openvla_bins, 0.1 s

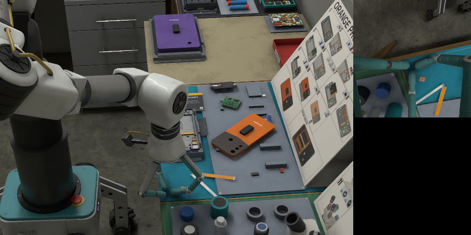R -21 187 1339, 1 78 62, 62 -49 61, 13, tips 0 -13 167, 11 7 167, -11 6 167. Base. Camera 958, 0 -78 -62

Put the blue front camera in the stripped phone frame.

128 129 129 128 128 128 18 128 128 128 128 128 128 128 128 128 128 128 128
